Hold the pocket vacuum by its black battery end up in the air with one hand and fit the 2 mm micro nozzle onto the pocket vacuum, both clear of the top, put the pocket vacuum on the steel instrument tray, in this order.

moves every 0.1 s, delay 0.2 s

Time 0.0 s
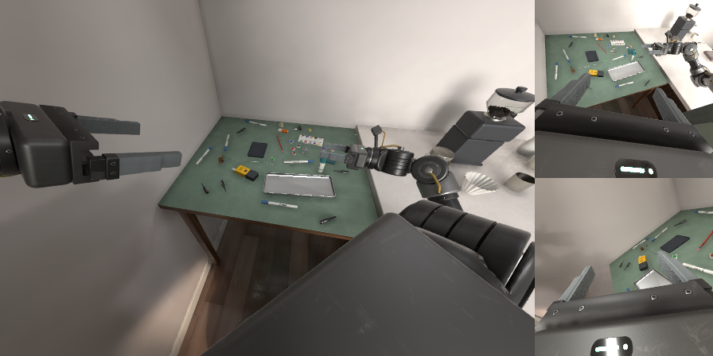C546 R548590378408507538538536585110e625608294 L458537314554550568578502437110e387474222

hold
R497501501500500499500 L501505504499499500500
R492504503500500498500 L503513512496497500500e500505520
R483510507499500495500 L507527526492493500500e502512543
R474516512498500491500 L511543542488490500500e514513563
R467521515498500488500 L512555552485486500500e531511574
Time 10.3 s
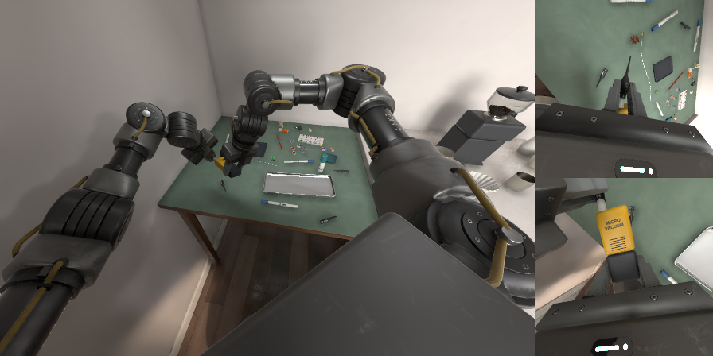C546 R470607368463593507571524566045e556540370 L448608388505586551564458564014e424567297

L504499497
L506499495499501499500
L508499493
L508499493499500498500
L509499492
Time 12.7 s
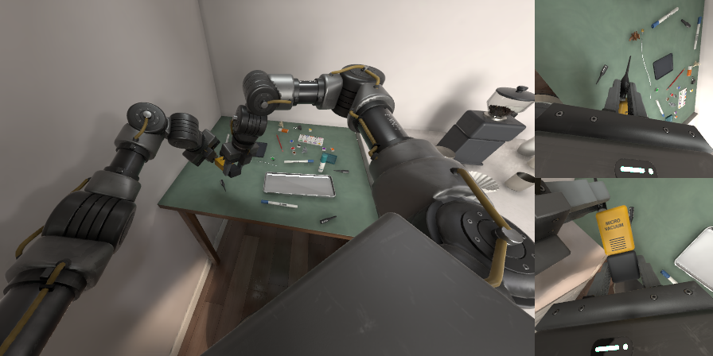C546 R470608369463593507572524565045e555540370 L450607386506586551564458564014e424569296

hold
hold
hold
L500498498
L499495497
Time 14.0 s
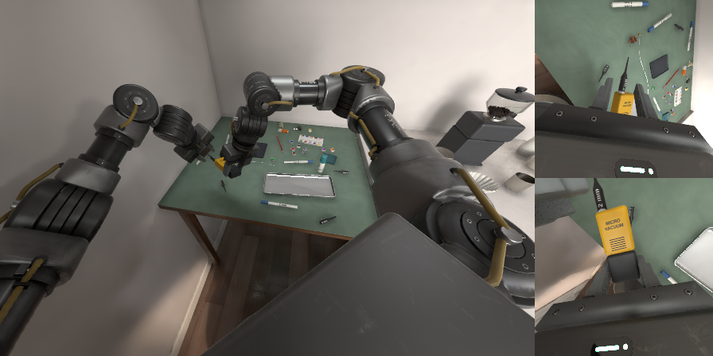C546 R470608368463593507572524566045e556540370 L447600382505585552564457564038e416560296

R515503503501497500500 L478495478e463486486
R527505506502494500500 L478496478e467489486
R539508508504491499500 L484498483e476493489
R549511511505489498500 L492499491
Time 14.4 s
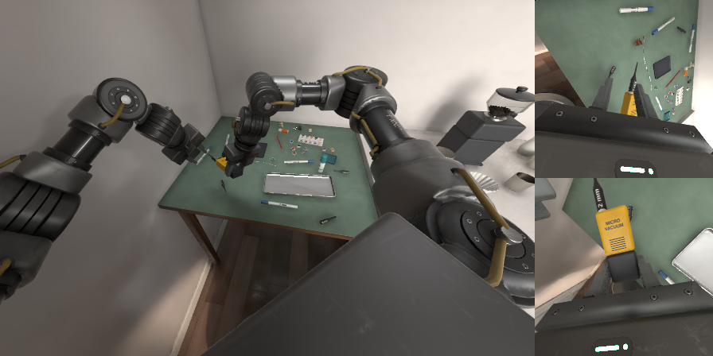C546 R473609369463593507570523567045e558540369 L441597375506586551564457564038e405554292

R555513513505489498500
R555513513504488499500
R554513512504488499500
R554512512505488498500
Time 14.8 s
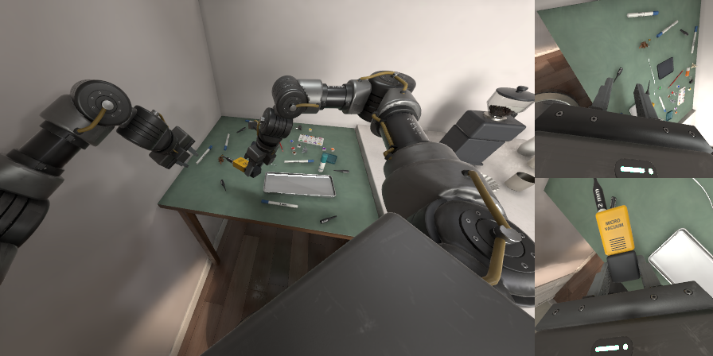C546 R491612373464593507561518578045e576543367 L437596371506586551564457564038e399552289

R554512512505488498500e547504480
R554512512505488498500e543504478
R555512513505488498500e542503477
R554514512505488498500
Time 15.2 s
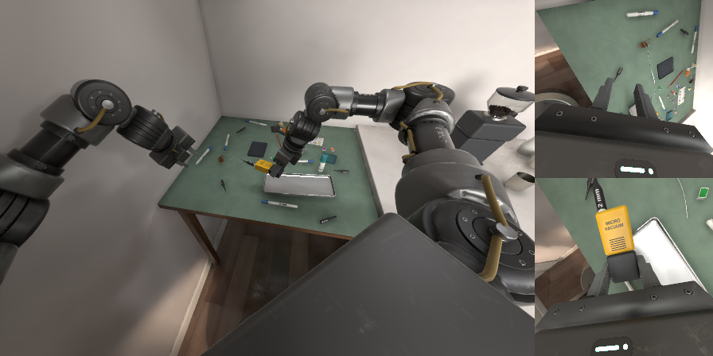C546 R512618378464593507547511588045e596546360 L437596371506586551564457564038e399552290

R553517512505488499500
R546522510504490499500
R539528509504492499500
R525530506503494499500
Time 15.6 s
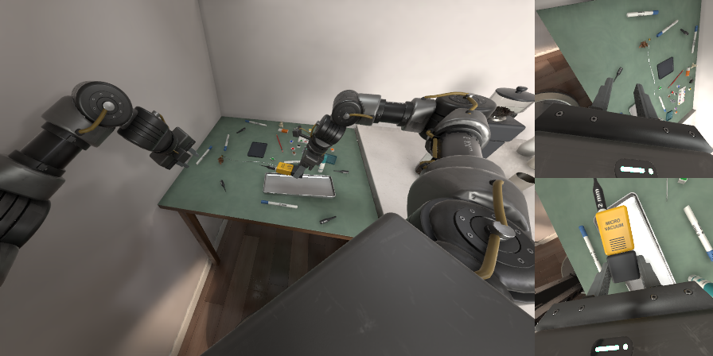C546 R534624383465593507531505595045e611549351 L437596371506586551564457564038e399552289

R514529503
R505522501
R501515500
hold
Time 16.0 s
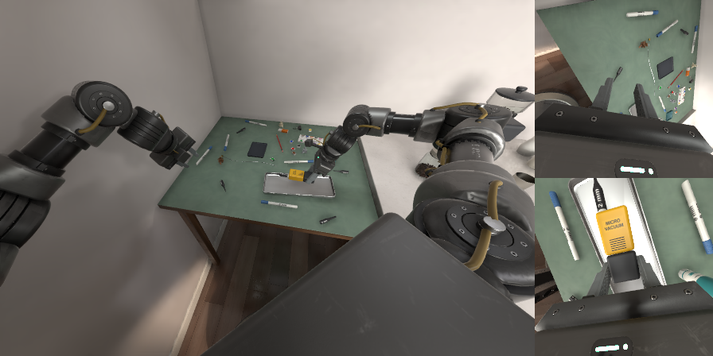C546 R545636386466594507523501597045e616552346 L437596371506586551564457564038e399552289

R500502499
hold
hold
R499499500500499500500
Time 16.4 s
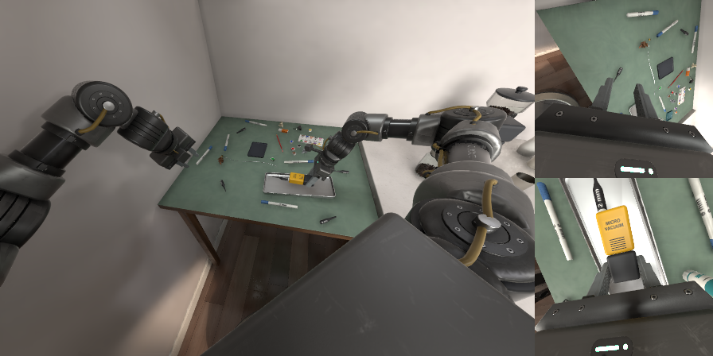C546 R546640386466594508523501597045e616553346 L437596371506586551564457564038e399552289

hold
hold
R500502500
R500507500
R500513499500501501500
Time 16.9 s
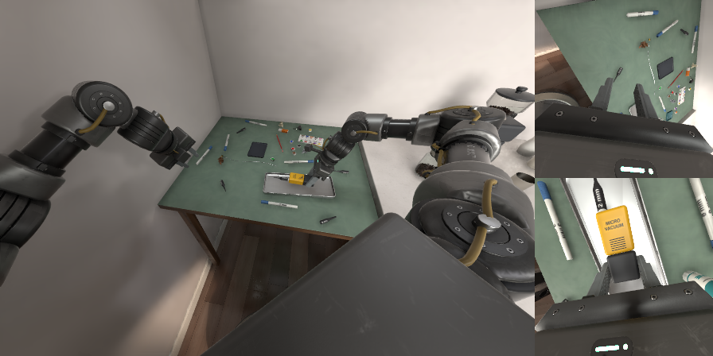C546 R546640386466594507522501598045e616553347 L437596371506586551564457564038e399552289

R500517500501501501500
R500516499
R500511499
hold
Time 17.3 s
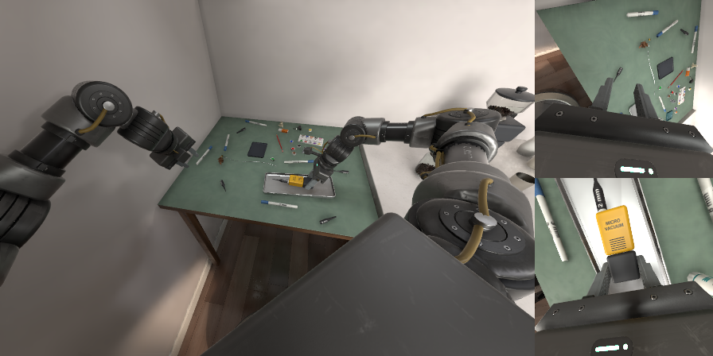C546 R546645386465594508523500597045e615555347 L437596371506586551564457564038e399552289

R500501500
hold
hold
R500501500500500500519
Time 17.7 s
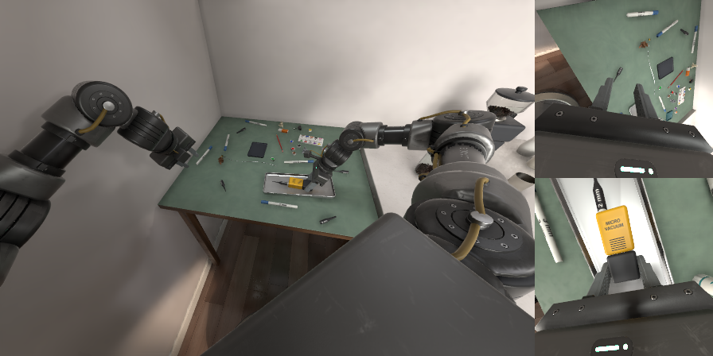C546 R546648386465593508523500597045e615556347 L437596371506586551564457564038e399552290

hold
hold
R500500500
R500498500
R501495499
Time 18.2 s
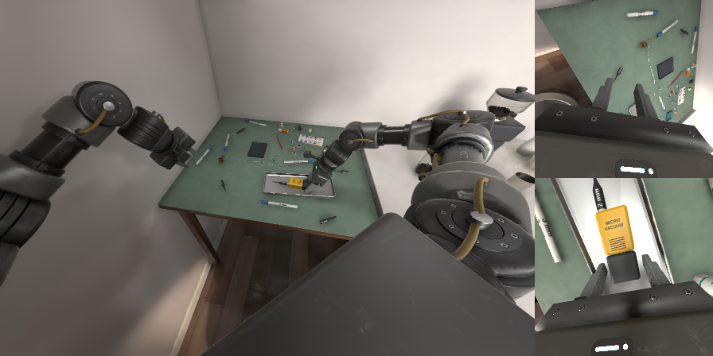C546 R546648386466594508523500597064e615556347 L437596371506586551564457564038e399552289

R503490499
R507480498
R510471498
R511465497
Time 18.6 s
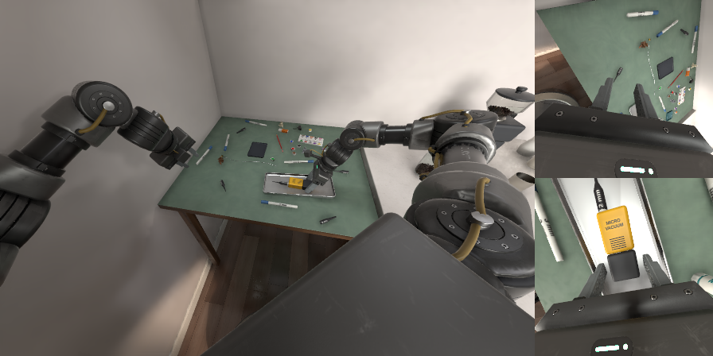C546 R546646386465593508523500597064e616555347 L437596371506586551564457564038e399552289

R511463497
R511461497
R510463497
R507471498
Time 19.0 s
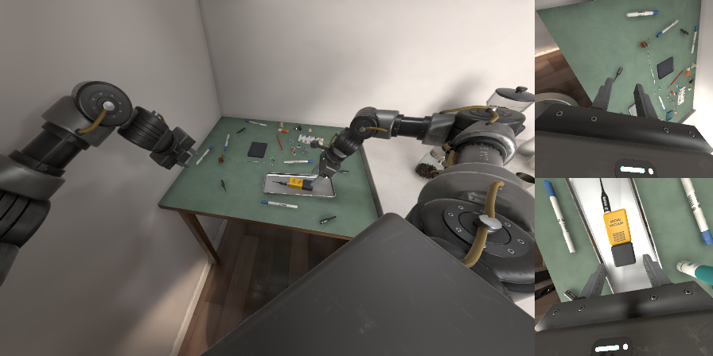C546 R550633385465593509523500597064e621551342 L437596371506586551564457564038e399552290

R505482498
R502491499
hold
hold
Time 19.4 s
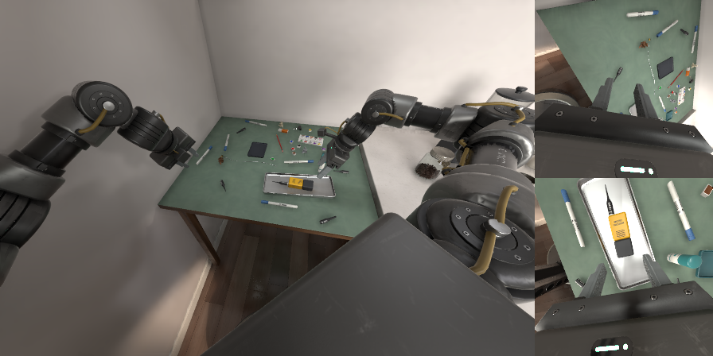C546 R554621384465593509523500597064e624549339 L437596371506586551564457564038e399552290

hold
hold
hold
hold
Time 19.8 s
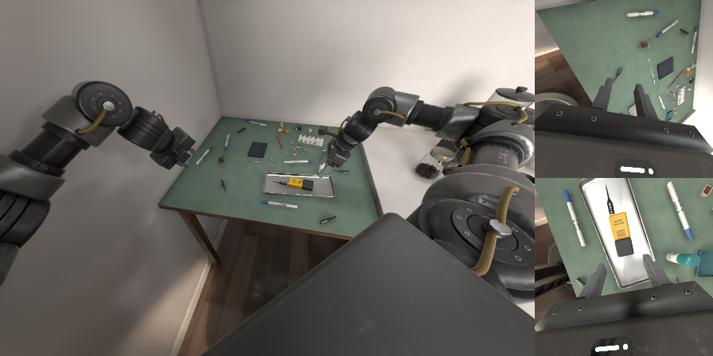C546 R554621384465593508523500597064e624549339 L437596371506586551564457564038e399552289

hold
hold
hold
hold
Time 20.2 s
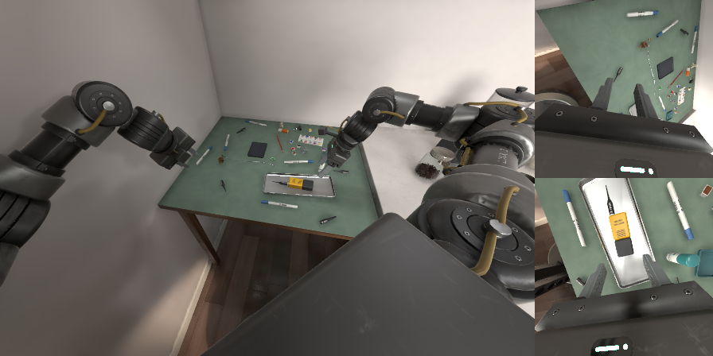C546 R554621384465593508523500597064e624549339 L437596371506586551564457564038e399552289

done
